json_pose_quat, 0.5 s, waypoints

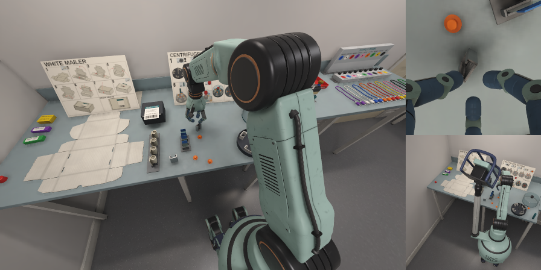R 526 74 961, 0 0 -100, 86 51 1, 26, tips 0 -21 146, 18 10 146, -18 11 146. Base. Head -17 53. Camera 46 188 1477, 57 -18 -80, -29 -96 0
{"arm": {"position": [0.526, 0.074, 0.961], "rotation": [0.001, 0.493, 0.870, 0.003], "gripper": 0.026, "thumb": [0.000, -0.021, 0.146], "index": [0.018, 0.010, 0.146], "middle": [-0.018, 0.011, 0.146]}, "base": [0.000, 0.000, 0.000], "head": [-0.297, 0.927]}

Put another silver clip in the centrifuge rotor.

{"arm": {"position": [0.526, 0.073, 0.924], "rotation": [0.002, 0.500, 0.866, 0.004], "middle": [-0.019, 0.011, 0.146]}}
